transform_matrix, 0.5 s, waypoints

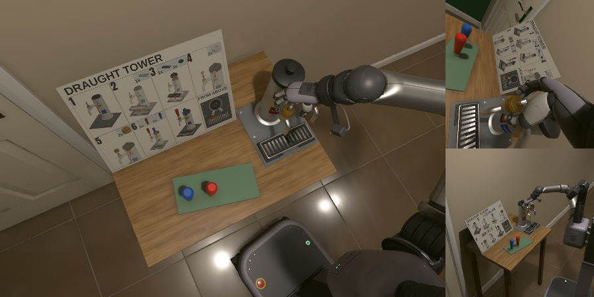R 497 -100 1026, -1 0 -100, 87 49 -1, 40, tips 13 13 104, 20 65 105, 5 65 105, -8 34 55. Base. Camera 371 255 1668, 21 -24 -95, -60 -80 7
matrix: -0.493 0.870 -0.013 0.497 0.870 0.493 -0.005 -0.100 0.002 -0.013 -1.000 1.026; gripper: 0.040; thumb: 0.013 0.013 0.104; index: 0.020 0.065 0.105; middle: 0.005 0.065 0.105; ring: -0.008 0.034 0.055
base: 0.000 0.000 0.000

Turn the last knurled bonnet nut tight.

matrix: -0.995 0.098 -0.002 0.499 0.098 0.995 -0.001 -0.100 0.002 -0.001 -1.000 1.026; gripper: 0.030; thumb: 0.013 0.018 0.104; index: 0.020 0.060 0.105; middle: 0.005 0.060 0.105
